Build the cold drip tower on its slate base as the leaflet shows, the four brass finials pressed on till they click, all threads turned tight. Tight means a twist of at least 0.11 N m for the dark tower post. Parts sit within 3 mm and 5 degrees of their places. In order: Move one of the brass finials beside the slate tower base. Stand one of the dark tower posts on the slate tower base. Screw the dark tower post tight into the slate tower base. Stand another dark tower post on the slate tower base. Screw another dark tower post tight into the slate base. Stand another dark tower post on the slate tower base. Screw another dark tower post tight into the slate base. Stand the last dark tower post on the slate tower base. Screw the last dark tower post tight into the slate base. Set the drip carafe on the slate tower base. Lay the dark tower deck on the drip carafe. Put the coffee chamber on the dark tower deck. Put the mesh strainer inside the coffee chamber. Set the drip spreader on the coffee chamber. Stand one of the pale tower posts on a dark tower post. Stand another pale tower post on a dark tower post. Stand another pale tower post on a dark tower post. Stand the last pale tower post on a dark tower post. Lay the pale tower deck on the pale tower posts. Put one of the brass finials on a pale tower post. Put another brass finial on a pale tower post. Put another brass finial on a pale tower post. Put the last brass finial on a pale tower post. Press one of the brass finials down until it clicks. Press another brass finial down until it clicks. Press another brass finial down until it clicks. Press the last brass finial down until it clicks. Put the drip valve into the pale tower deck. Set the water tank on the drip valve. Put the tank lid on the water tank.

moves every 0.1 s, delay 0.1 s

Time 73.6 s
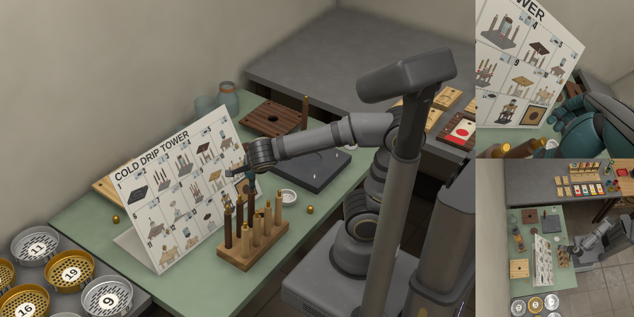C539 R506764546499600505490495599034t513516604i520562605m505562605e588698513

R500526501
R500522501
R500516501
R500509501
hold
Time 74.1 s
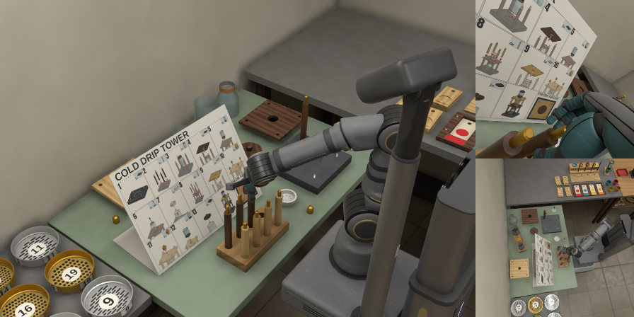C539 R506774546499600505490495599034t513516604i520562605m505562605e584697513

hold
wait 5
Rt501510500i498490500m498490500
hold
hold
hold
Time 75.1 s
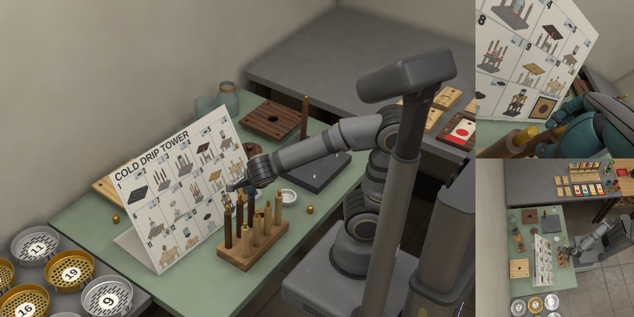C539 R506775546499600505490495599018t514523604i518555606m503554606e583697513

Rt500502500
Rt500504500i499497499
Rt500505500i499496499
Rt500506500i499495499
Rt500507499i499494498m501499499
Ri500494498
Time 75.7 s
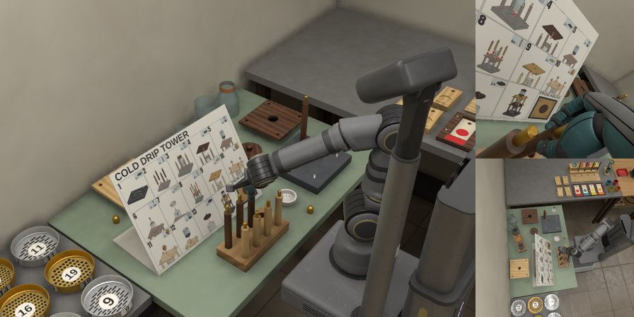C539 R506775546499600505490495599014t514526605i517553606m503553606e583697513

Rt500507497m501498499
hold
hold
R499493501
R500485501
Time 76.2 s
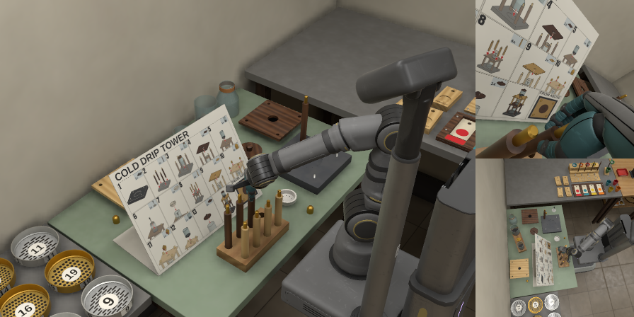C539 R506775546499600505490495599014t513526604i518552605m504553605e583697513

R500473503
R502467507500501500500
R506471519500504500500
R511479533500507500500
R515488547500510500500e500500503
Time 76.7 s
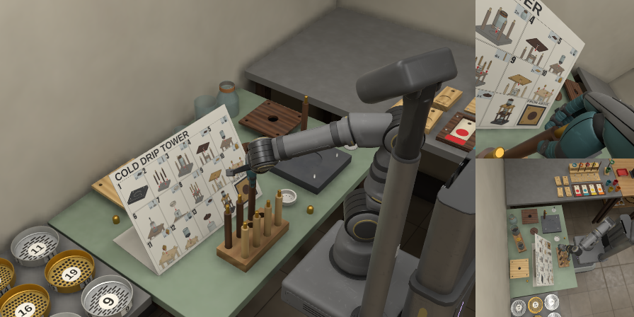C539 R508764550499600505492495600014t513526604i518552605m504553605e587698513

R518491557500513499500e495499504
R520494562500514499500
R521494564501514500500
R521495564501513500500
R521494564501513500500
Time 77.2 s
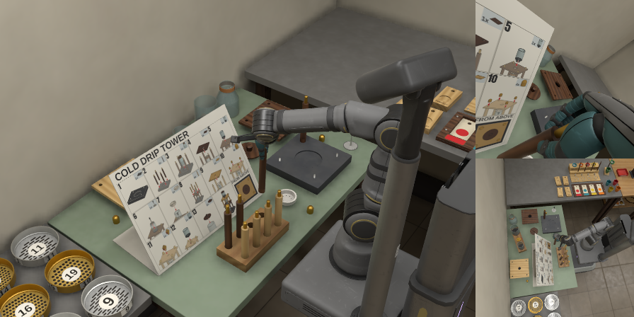C539 R516761575501600505512495599014t513526604i518552605m504553605e585698514

R521495564501514500500
R521494564501514500500
R520494562501514500500
R519495560501513500500
R516502550501510500500
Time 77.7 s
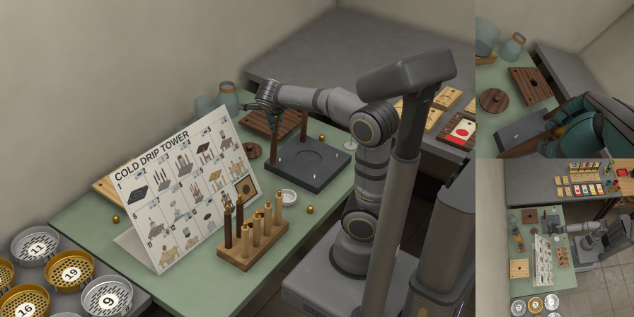C539 R525758603502600505532495595014t513526604i518552605m504553605e573697519

R512509538500508500500
R507515522
R503516511
R501512503
R500506501501500500500
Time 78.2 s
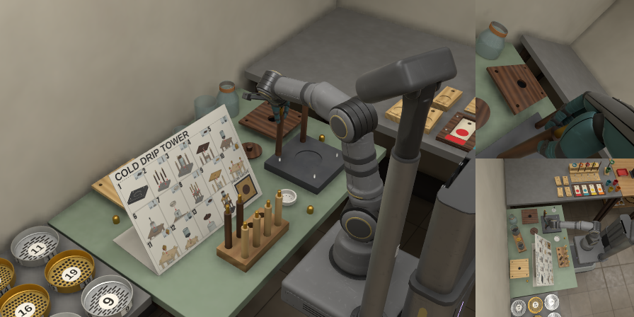C539 R529763616502600504541495591014t513526604i518552605m504553605e563699525

hold
hold
hold
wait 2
R500500499
hold
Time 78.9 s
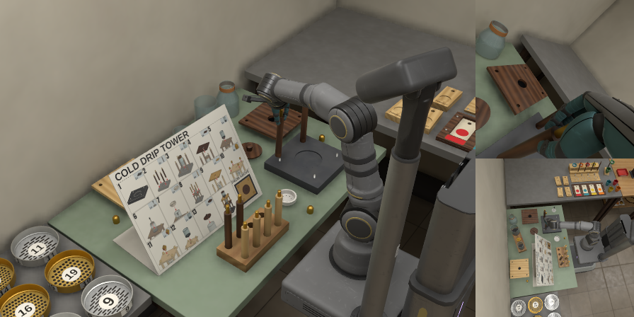C539 R529763616502600505541494591014t513526604i518552605m504553605e563699525

hold
hold
R501503502500500499500
R502505504500500497500
R502509504
R501510503
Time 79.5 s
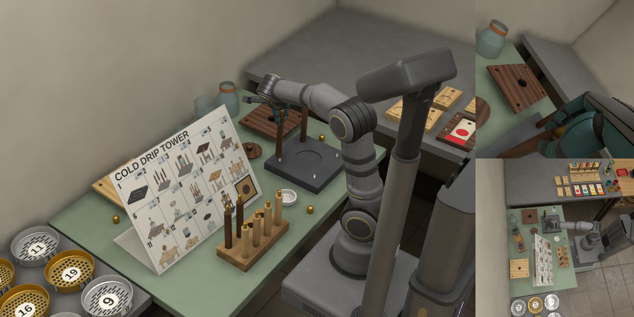C539 R530764616503600505541494591014t513526604i518552605m504553605e562700526

R501511501
R501510500
R500507500
hold
hold
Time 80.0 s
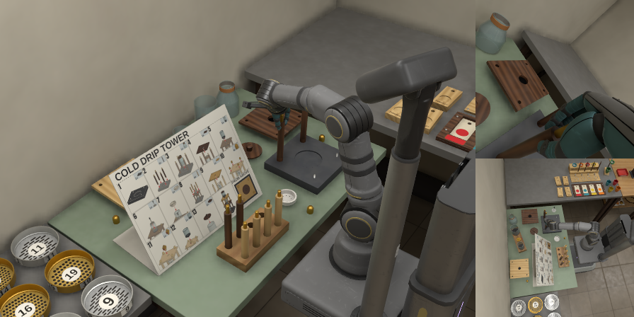C539 R530769616505600505540493591014t513526604i518552605m504553605e561700526

hold
R501501500497506503500
R502501500495514505500
R503501501495528505500
R502501500498541503500
R501501500499550501500t499500500i500499500m499499500
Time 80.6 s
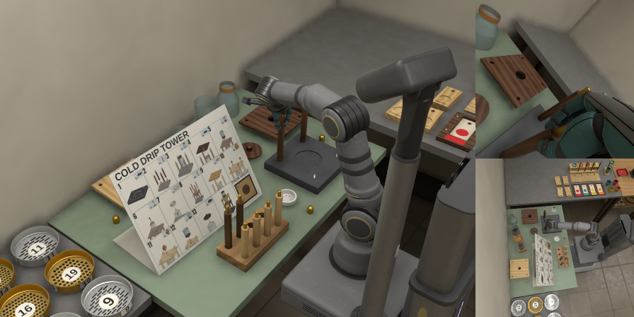C539 R530769616501600501553499585014t513526604i518553605m504553605e558701528

R501500500500553500500
R501500500500553500500t499501501i499499500m498498500
R500500500500553499500t500503501i499497500
R500500500500553499500t501505500i499496499m500499500
R500500500500549500500t501506499i499495499m501501500
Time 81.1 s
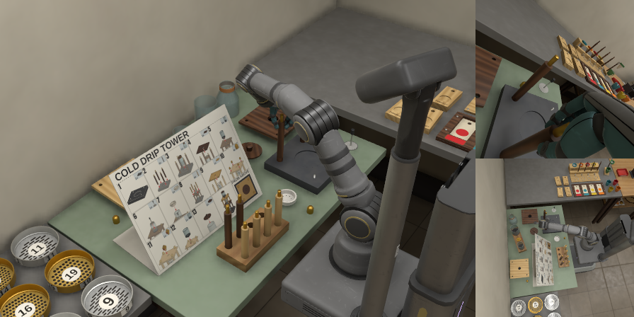C539 R531769616500600500598500522015t512525605i518554606m502551605e543712540

R500500500500534500500
R500500500499517500500
Rt501501498i501499499
Rt502502497i502498498
Rt502503496i502496498
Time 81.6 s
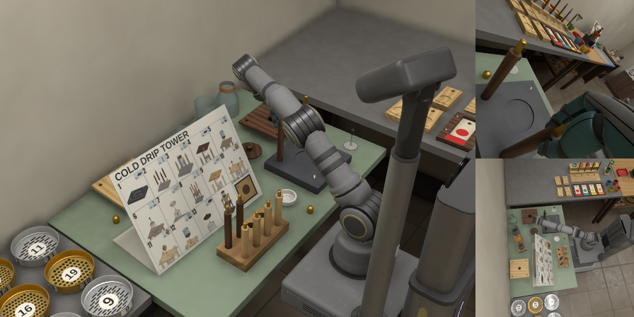C539 R531769616500600500597500475015t511525605i517553606m503552605e539722550

Rt502503498i501497499
R500500500500498500500t500501500i499499500
R500499501500494500500t499499502i499501501
R500499501500475500500t499498502i499502501m500502500
R500499501500455500500t499498501i499502500m500503500
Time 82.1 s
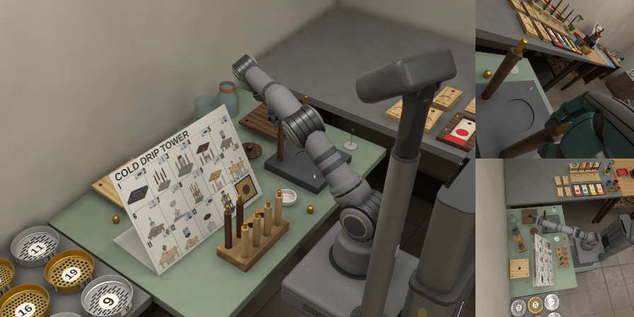C539 R530769616500600500598500478016t512524604i519554605m503552605e539722549

R501499500500439500500t500497500i499503500m500504500
R501500500500434500500t500496500i499504500m500504500
R500500500500433501500t501497500i501503500m501504500
R500500500500434501500i502501500
R500500500500434501500m502501500
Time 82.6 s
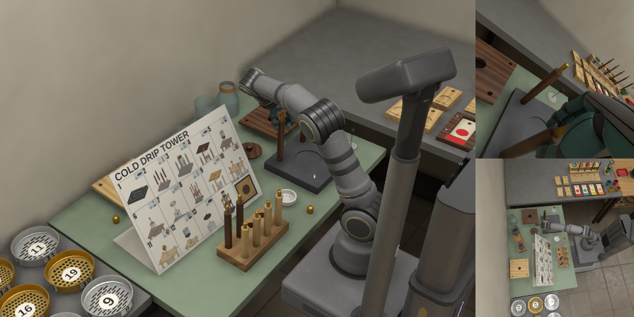C539 R531769617500600499582500557025t511520605i518559606m503557605e549706533

R500500500500435500500
R499500500500440500500
R499500500500445501500
R500500500500450501500
R501499501500453501500
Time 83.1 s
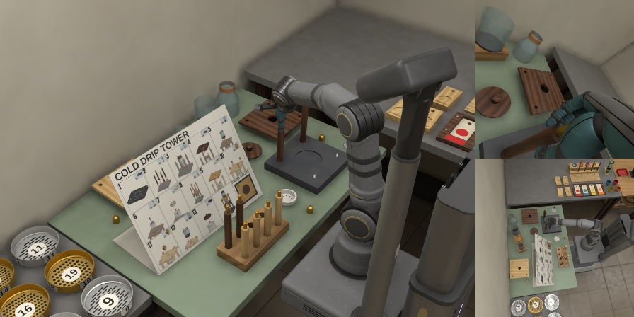C539 R530769616501600499501501600026t512520605i519558606m505558605e567698524

R501499502501455500500
R500500501500454500500
R499500501500449501500
R499499501500444501500
R498498502501439502500
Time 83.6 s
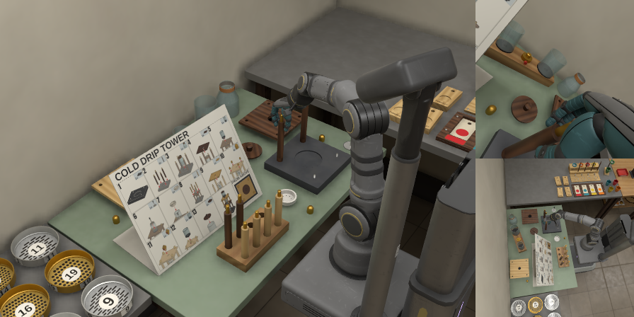C539 R531769616501600499435502576026t512520605i519558606m505558605e570699527

R499499501501436501500
R499500501500434501500
R500500500500433501500
R500500500499433500500
R500500500499437500500
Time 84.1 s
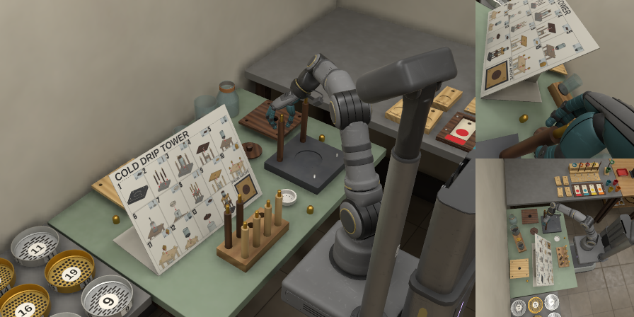C539 R530769617500600501400500490026t512520605i519558606m505558605e564707546

R500501500499456500500
hold
R500500499500494500500
hold
R500499500
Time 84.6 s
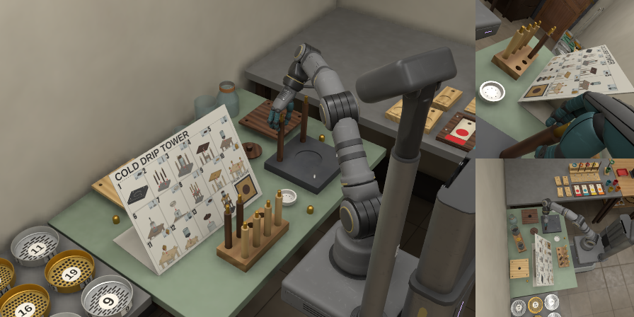C539 R531769616500600500423500436026t512520605i519558606m505558605e562717559

Rt501504500i501496500m500497500
R500499500500501500500t501506500i501493500m500495500
R500499500500502500500m500495500
R500500500500503500500t500501500i500498500m500499500
R500500500500506500500t501510497i499495498m500496498
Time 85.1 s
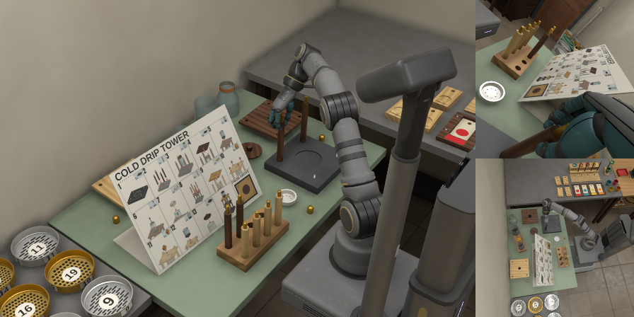C539 R531769616500600500422500437017t513524605i520553606m505554605e562717559

R500500500500524500500t502520493i498490496m500492496e501484482
R500499500500545500500t503525490i498488495m499489495
R499499500500561500500t503526488i498487494m499489495
R499499500500566500500t504526488
R499499500500566500500t504527488i497486495m500489495
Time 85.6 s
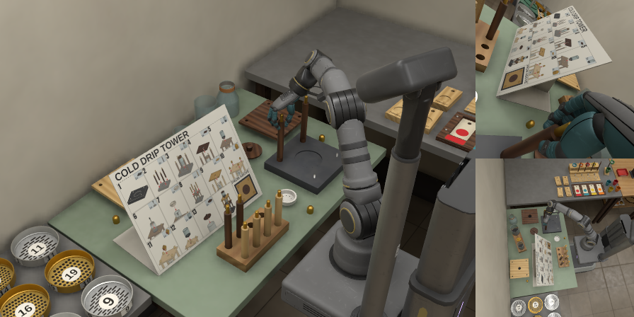C539 R531769617500600500401500487011t512527604i521551605m505551604e563709549

R499498499501565500500t504526489
R499499499501562500500t504524490i497487496m500490496
R500499499500559499500t504521491i497489496m500491496
R499499500500554500500t504517494i498491497m500493497
R499499500500549500500t504513496i498492498m500494498
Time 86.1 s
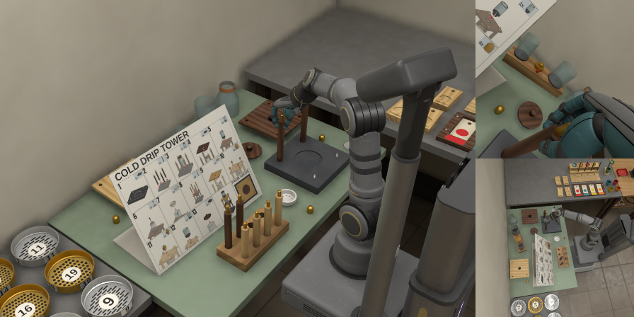C539 R531769616500600499432501574012t511527604i521551605m505552604e569699528

R499499500501545500500t504511497i498493498m500495499
R499499501500545499500t504510497m500496499
R499499501500547499500t503508498i498494498
R499499502500551499500t503507498i499495498m500497499
R500499502501557498500i499494498m500496499
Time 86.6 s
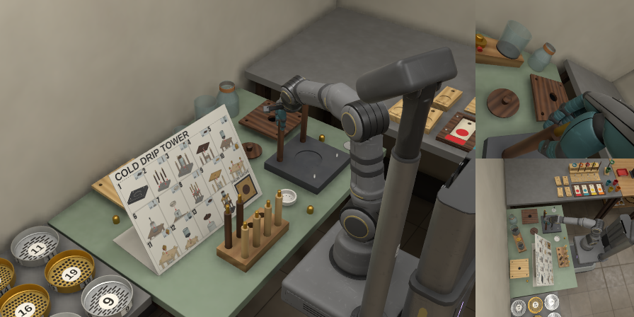C539 R531769616499600499497501600013t512527604i520552606m505553605e569698524

R500499502501562498500t503509497i499493497m500496498
R500499501501565498500t503512496i498492497m500495498
R500499501500567499500t503514495i498491497m500495497
R500498501500567499500t503518494i498490497m500493498
R500498501500567499500t503521492i498489496m499492496
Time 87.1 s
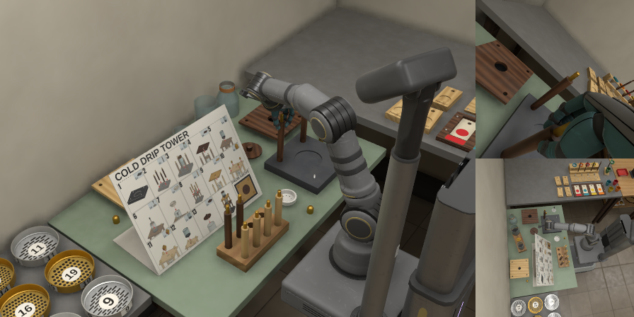C539 R531769616499600500580501560013t513526604i520551605m505552604e553704531

R500498500500566499500
R500499500499562499500t504520492m499492496
R500499500499543499500t504518493i498490496m500494497
R500499500499522499500t504517495i498491497
Rt504515495
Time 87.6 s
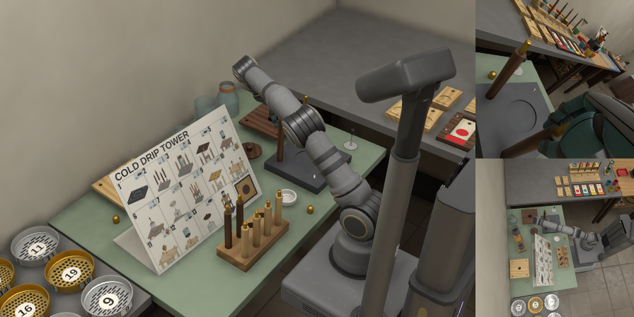C539 R530769617500600500598500478012t512527604i521551605m504552604e539721548

Rm500494498
Rt503513495i498492497m500495498
Rt502512496m500496498
hold
R501498500t502514495i498491497m500495498
Rt503517494i498489496m500494497
Rt503518493m500493497
Rt503519493i498488496m500492497
hold
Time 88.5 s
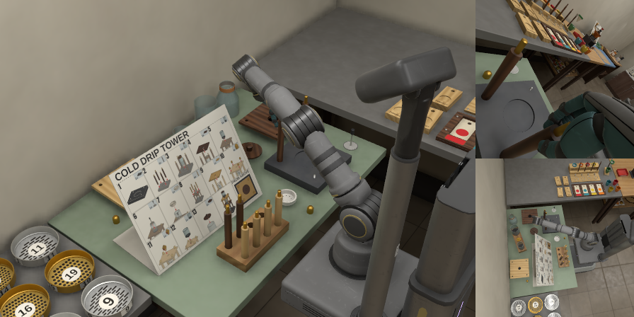C539 R531769616500600500597500476012t513527604i521551605m505551604e538722550

hold
R501498500500499500500t501510497i498494498m500496498
R501498500500494500500t500501500i500501500m500501500
R501498500500475500500t500499500
R501498500500455500500t500499500i500502500m500502500
R501498500500440500500t500499500i500502500m500502500
R500499500500435500500t500498500i500503500m500503500
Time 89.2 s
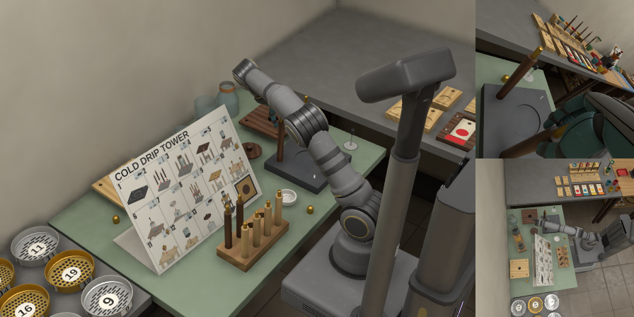C539 R531769617500600500600500510016t513524605i521553605m505553605e540717544

R500500500500433500500t500497499i500504500m500503500
R500500500500433500500t500497499
R500500499500433500500t500498499
R499500500500434501500t500499500i500502500m500502500
R499500500500439501500
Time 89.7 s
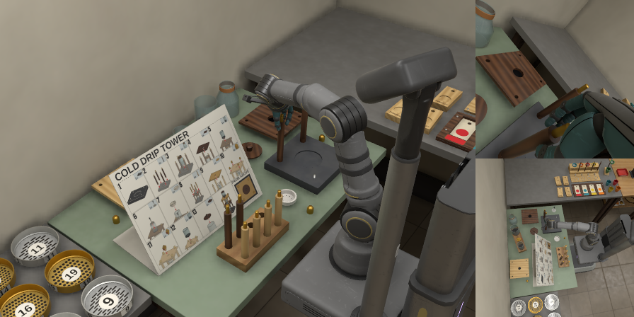C539 R531769616500600500544500590024t513520604i521557605m505556605e558701528

R500500500500445501500t500500501
R500499500500450500500
R500499501500453500500i499500500m501501501
R500499502500455500500
R500500501500454500500
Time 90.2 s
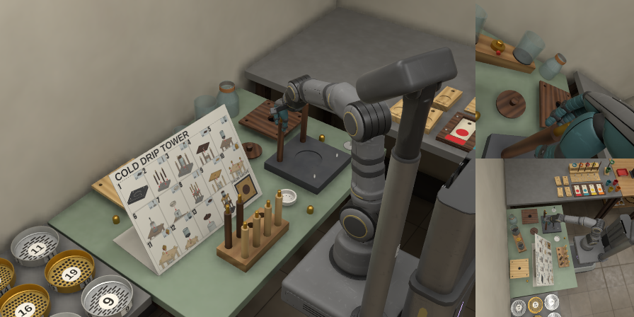C539 R531769616500600499465501594025t513520605i520558605m505558605e570698524

R500500501500450500500
R499499501501445501500
R499499502501439502500
R498499501500435502500
R499499501500433501500
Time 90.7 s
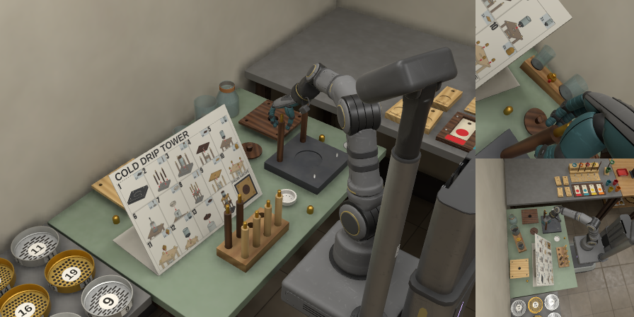C539 R531769616501600500408500540026t513520605i520558605m506559606e567700532

R499500500500433500500
R500500500500433500500
R501501500499437500500
R501501500499456500500
hold
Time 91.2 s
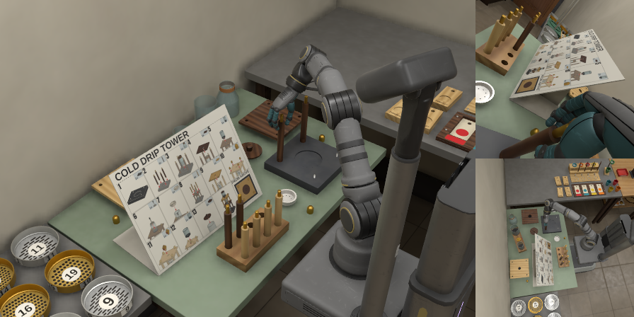C539 R531769617500600500417500445026t513520605i520558605m506559606e562713555

R500499499500494500500
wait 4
R499500500
hold
hold
R499501500500501500500t500506500i500495500m500494500
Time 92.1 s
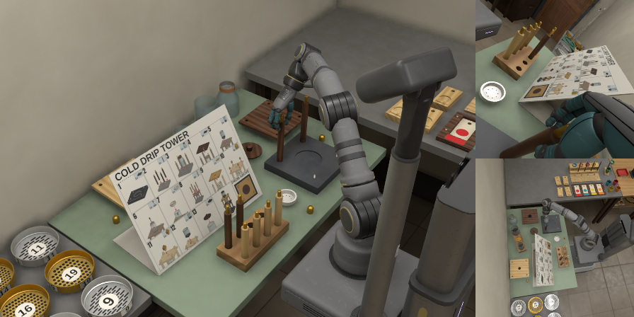C539 R531769616500600500423500436026t513520605i520558605m506559606e561717559

R499501501500502500500
R499501501500503500500i500495500m500494500
R500500501500507500500t500504499m499498499
R500500500500524500500t501516495i499494498m499494497
R500499499500545500500t502522491i499491496m499491495e505471466
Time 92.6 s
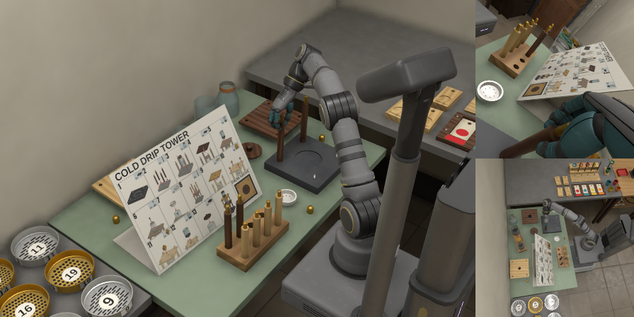C539 R531769617500600500420500441016t513525605i520553606m505553605e561717558

R499499499500560500500t502522491i499490496
R499499499500566500500t503523490i498489496m500491496
R499499499500567500500t504526488i498488495m500490495
R499499499500566500500t505526488
R499499499500563500500t505525489i498489496
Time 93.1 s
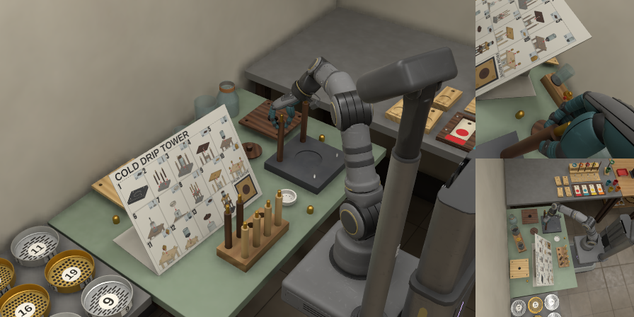C539 R531769617501600500404501527012t511527604i520552604m505552604e565704540

R499499499500559500500t505523490i498490496
R498499499501554500500t505521491m499491496
R498499500501549500500t505519492i498491497
R498499500501545500500
R498499501500546500500t504518493m500492497
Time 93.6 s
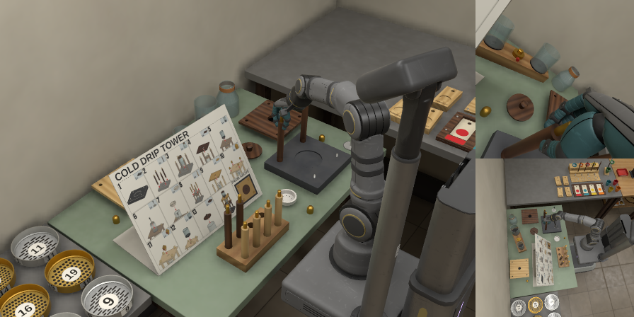C539 R531770616500600499456501590012t512528604i520553605m505552604e570698525

R498499501500548500500
R498499501501551499500
R499498502501556499500
R499498502501562499500
R499498502501566499500
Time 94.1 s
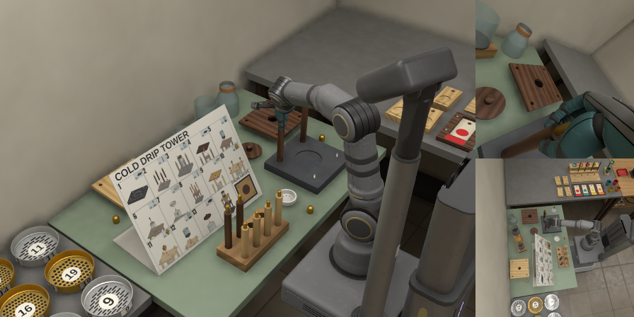C539 R531769616499600499531501595012t512528604i520553605m505552604e564699525

R499498502501567499500
R500498501500567499500
R500498501500567499500
R500498501500567499500
R500498501500563499500t505518493
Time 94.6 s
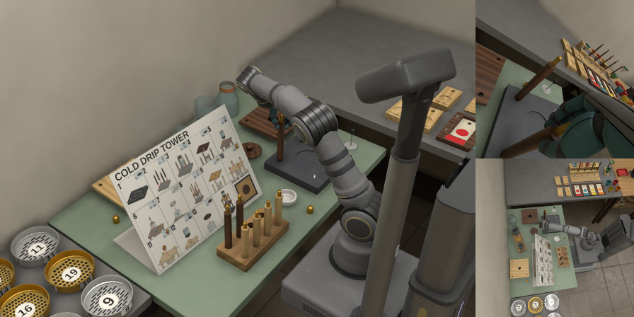C539 R530769616499600500597501524012t512527604i520553605m505552604e544710537

R500499501500544500500
Rt505517493
R501498500500506500500
hold
Rt504519492i498489496
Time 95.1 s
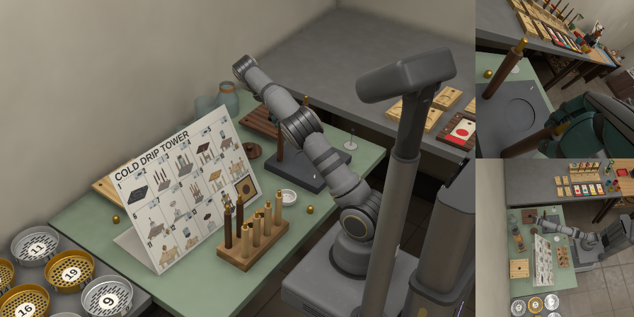C539 R530770616500600500597500476012t513527604i520553605m505552604e538723549

Rt503517494i499490497
R500498501500499500500t501506498i500497499m500497499
R500498500500494500500t500499500i500501500m500501500
R500498501500475500500t500499500i500502500m500502500
R501498501500454500500t500498500i500502500m500502500
R500499500500439500500t500498500i500502500m500502500
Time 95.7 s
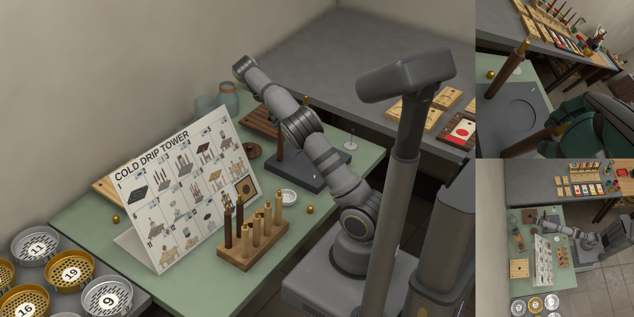C539 R530769617500600500599500485016t513525604i520554605m505553605e538721547

R500500499500435500500t500497500i500503500m500503500
R500500499500434500500t500497500i500502500
R500500500500434500500t500497500
R500500500500433500500i500501500m500502500
R499500500500434500500
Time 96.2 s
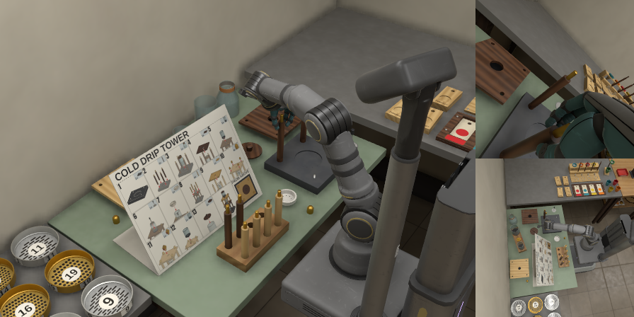C539 R531769617500600500569500572022t513522604i520557605m505557605e552704530

R500500500500440501500i500501500
R500500500500446501500
R500500501500450501500
R500499501500453500500
R500499502500455500500
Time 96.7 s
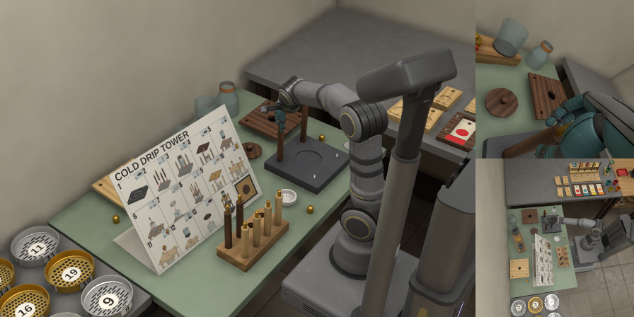C539 R530769616500600499486501599024t513521604i520558605m505558605e569698524

R501499501500454500500
R500500501501450501500
R499499501501446501500
R498499501501441501500
R498499501500437501500
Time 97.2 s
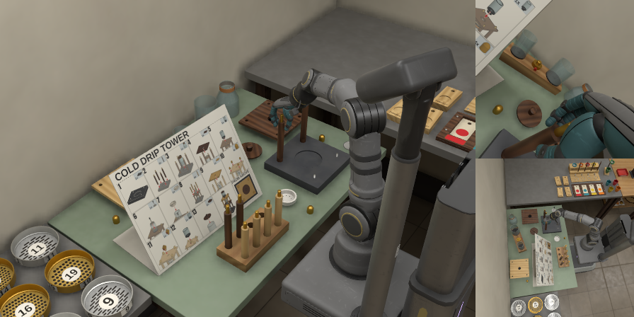C539 R531769616501600499424501565024t513521604i520558605m505558605e568699529

R499500501500434501500
R500500501500433501500
R500500501500433500500
R500500500500436500500
R501501500499454500500
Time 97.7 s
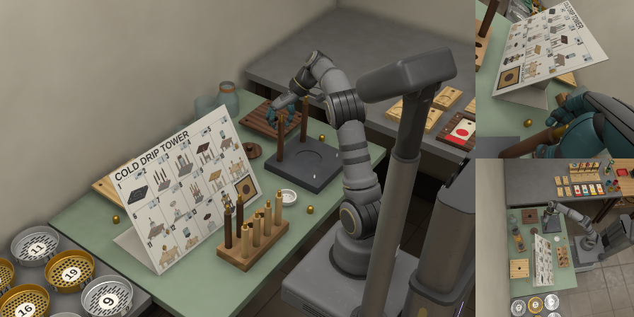C539 R530769617500600501404500472024t513521604i520558605m505558605e562710550

R501500499499476500500
hold
R500499499500499500500
hold
Ri500499500m501499500
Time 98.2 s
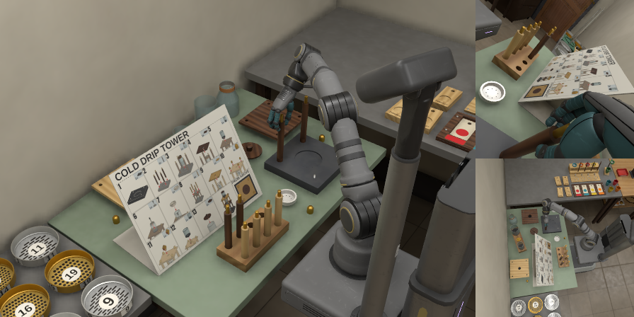C539 R531769616500600500423500436024t513521604i520558605m505558605e561717559

R499500501500501500500t500503500i500496500m501496500
R499499501500502500500
R500499501500503500500i500496500m500496500
R500499500500505500500t500503500i500496500m500496500
R500500500500522500500
R499500500500543500500e504472467
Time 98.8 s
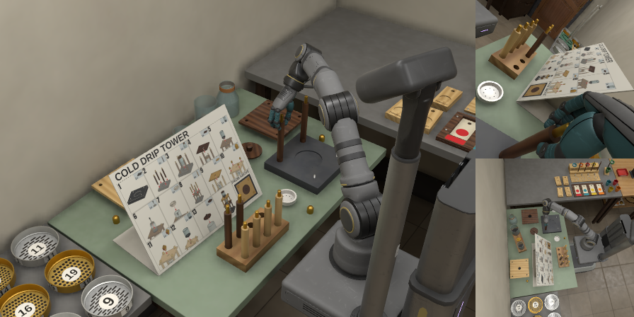C539 R530769617500600500420500440016t513524604i520553605m506553605e561717558

R500499500500560500500t501515496i499494498m499494497
R500499499500565500500t504531486i497485494m499486493
R500499499500566500500t507540476i496480490m498482489
R499499499500566500500t507536480i497482492m499484491
R499499499500563500500t508533483i496483493m498483492
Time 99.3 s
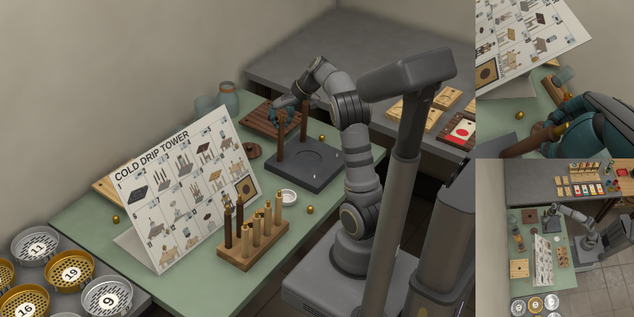C539 R531769617500600500403500524010t509527603i523549604m507551604e564704541

R499499498500559500500t510528487i493488495m498486494
R498499499500554499500t512520492i494490496m502492497
R497499499500550499500t511513496i495491497m502495498
R496499500501546500500t509508498i496491498m502497499
R495499500501545500500t506505499i496492498m502500500
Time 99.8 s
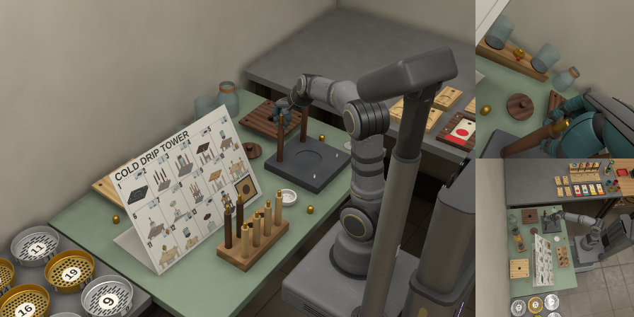C539 R532769616500600499456501590008t512529603i523553606m504547604e570698525

R495499500501547500500t505503499i497493498m501502501
R495499501500550499500t503501500i498495498m501504501
R495499501501556499500t502500500
R496499502501561499500t502502500i498493498
R498499501501565499500t502508498i499493498m500497499
